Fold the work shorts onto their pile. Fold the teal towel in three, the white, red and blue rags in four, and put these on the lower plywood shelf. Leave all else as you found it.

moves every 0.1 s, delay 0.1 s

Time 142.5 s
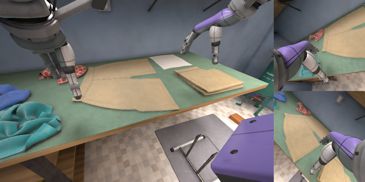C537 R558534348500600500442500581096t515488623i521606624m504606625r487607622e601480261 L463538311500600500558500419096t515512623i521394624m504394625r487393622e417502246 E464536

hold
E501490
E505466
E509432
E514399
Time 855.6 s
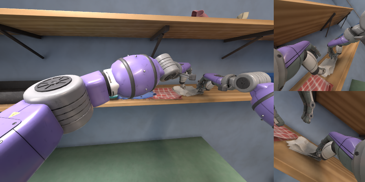C516 R591539395490575565489434575000t515543622i521557625m504556624r488556621e609554281 L563526381543574551452567444049t515485624i521422625m504422625r487421622e467522305 E500516

R499499502t500493501i500504501r500503500
Rt500495500i500504500m500504500r500504500
R500499501t500498500m500503500
R501499500t500497500i500503500m500503500r500504500
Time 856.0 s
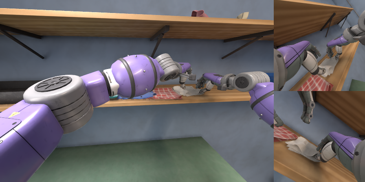C516 R591539395490575565489434574016t515531624i521562625m504562625r488563621e608554281 L563526381543574551452567443049t515485624i521422625m504422625r487421622e467522305 E500516

R500499498t500497500i500503500m500503500r500503500
R501499496
R501499496t500497500i500503500m500503500r500502500
R501498495r500502500
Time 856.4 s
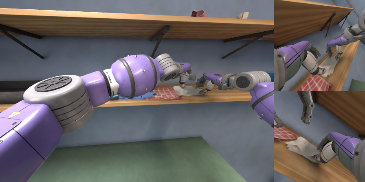C516 R591538394490575565489434574022t515528624i521565625m504566625r488566621e609554281 L563526381543574551452567444049t515485624i521422625m504422625r487421622e467522305 E500516

R501498493t500498500i500502500m500502500r500502500
R502498491
R501498491t500498500i500502500m500502500r500502500
R501497490
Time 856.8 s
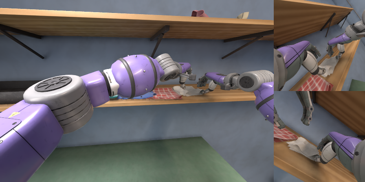C516 R592538392490575565489434574026t515526624i521568625m504568625r487568621e611554279 L563526381543574551452567443049t515485624i521422625m504422625r487421622e467522305 E500516

R502495489t500497500i500503500m500503500r500503500
R502492487r500502500
R503488485t500497500i500503500m500503500r500503500
R503483484
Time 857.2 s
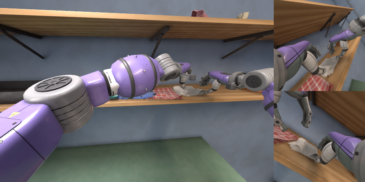C516 R592535386490575565489434574032t515523624i521571625m504571625r487571621e614553274 L563526381543574551452567443049t515485624i521422625m504422625r487421622e467522305 E500516

R503481485
R501487490
L500500500
hold
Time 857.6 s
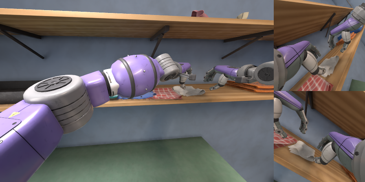C516 R593529381490575565489434574036t515522624i521572625m504573625r487573621e616551273 L563526381543574551452567444049t515485624i521422625m504422625r487421622e467522305 E500516

hold
R499498496t500499500 L492498493500498500500
R497496492500501500500t500498500i500501500m500501500r500501500 L484497487500497500500m500499500
R496495489501501500500 L478495484500496500500
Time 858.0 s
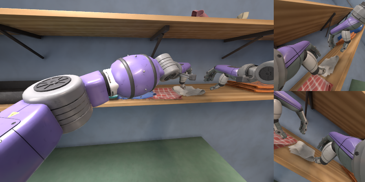C516 R593528380490575565489434575036t515521624i521572625m504573625r487573621e616551271 L561526379543574552453567443049t515485624i521422625m504422625r487421622e462522306 E500516

R495495489t500498500i500502500m500502500r500502500 L477496483500496500500
R496495489 L477496483500496500500
R495496489t500498500i500502500m500502500r500502500 L477497483500496500500t500501500i500499500r500499500
R494496489500500500500 L476496483500496500500
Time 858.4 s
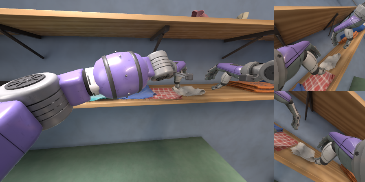C516 R591526375491575566489433574040t514520624i521574625m504575625r487575622e618551269 L551524372540574555457568440049t515485624i521422625m504421625r487421622e450521306 E500516

R494496488501500500500t501498500i500502500m500502500r500502500 L473496483500496500500m500499500e473494495
R494495487 L471496483500495500500e472493493
R493495487t500498500i500502500m500502500r500502500 L470497483500495500500t500501500i500499500
R493496487501501500500 L468497484500495500500
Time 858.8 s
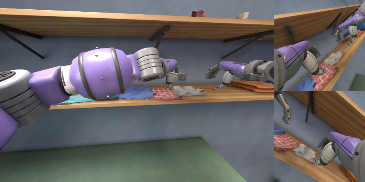C516 R589524371491574567489433573043t515518624i521576625m504576625r487577622e619550266 L541523366537573558461568438050t515486624i521421625m504420625r487420622e441520304 E500516

R492498486t500498500i500502500m500502500r500502500 L465498486499494500500r500499500
R491499486 L464499488499494500500
R491500486t500498500i500502500r500502500 L463500489500495500500t500501500i500499500m500499500e470498488
R491500486500500501500m500501500 L462501491500495501500e469498486
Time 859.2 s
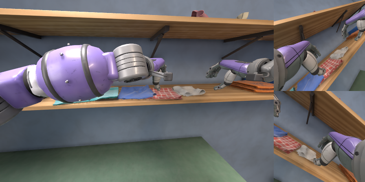C516 R585523365491573568490432573047t515516624i521578625m504578625r487579621e621550263 L526522360532573560467568435051t515486624i521420625m504420625r487419622e429520301 E500516

R491500486t500498500 L461500491500495501500r500499500e470500485
R490499486 L461499491500495500500e470502483
R489500487500500500500i500501500m500501500r500501500 L461501492500495500500e470503482
R490500487 L462501493500496500500
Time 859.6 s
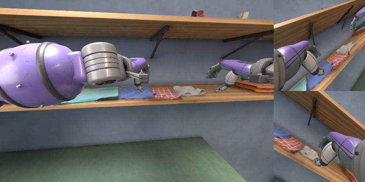C516 R581523359491573568491432572050t515514624i521579625m504579625r487580621e623550260 L509522356527573563471569433053t515487624i521419625m504419625r487419622e415520295 E500516

R490502488500501500500t500499500m500501500r500501500 L463502493500496500500t500501500i500499500m500499500
R490499488 L463500493500496500500
R490500489t500499500i500501500m500501500r500501500 L464501494500496500500
R491500489 L466501494500496500500
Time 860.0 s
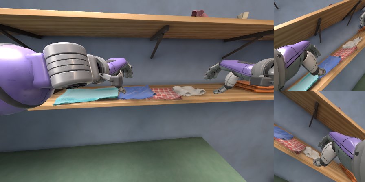C516 R576523354492573568491431572052t515513624i521580625m504580625r487581621e623549257 L493522353524572565476569432054t515487624i521419625m504419625r487418621e403523287 E500516

R491500490t500499500m500501500r500501500 L468501495500496500500r500499500e480504479
R491500491501500500500e501496497 L470501496500496501500
R491500492t500499500i500501500m500501500r500501500 L471501496500496501500
R491500492 L472501496500497500500
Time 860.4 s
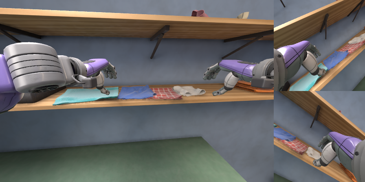C516 R572523349492572569492431571053t515513624i521581625m504581625r487582621e624548256 L477522351519572567480570431055t515488624i521418625m504418625r487418621e393526276 E500516

R492500493t500499500 L473502497499497500500t500501500i500499500
R492500493 L474502497500497500500
R493500493 L477501497500498500500
R495500496 L486501498500498500500
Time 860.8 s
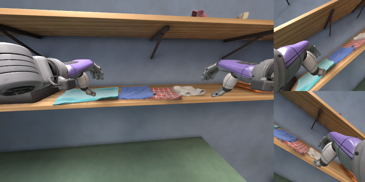C516 R568523346492572569492431571055t515512624i522582625m504582625r487582621e624548256 L465523350516572568483570430055t515488624i521418625m504418625r487418621e387529268 E500516

L495500500500499500500
hold
L500500501
hold
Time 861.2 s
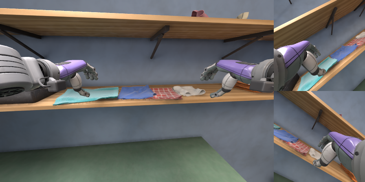C516 R567523345492572569492431572055t515512624i522582625m504582625r487582621e624548257 L463523349516572568484569430056t515488624i521418625m504418625r487418621e386530267 E500516

hold
hold
hold
hold
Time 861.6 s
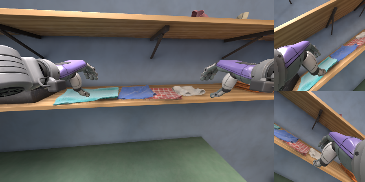C516 R567523345492572569492431571055t515512624i522582625m504582625r487582621e624548257 L462523349516572568484569430056t515488624i521418625m504418625r487418621e386530267 E500516

hold
hold
hold
hold
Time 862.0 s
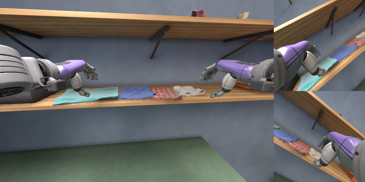C516 R567523345492572569492431571055t515512624i522582625m504582625r487582621e624548257 L462523349516572568484569430056t515488624i521418625m504418625r487418621e386530267 E500516

hold
hold
hold
hold
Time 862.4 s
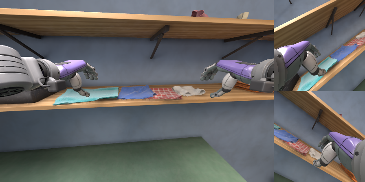C516 R567523345492572569492431571055t515512624i522582625m504582625r487582621e624548257 L462523349516572568484569430056t515488624i521418625m504418625r487418621e386530267 E500516

done
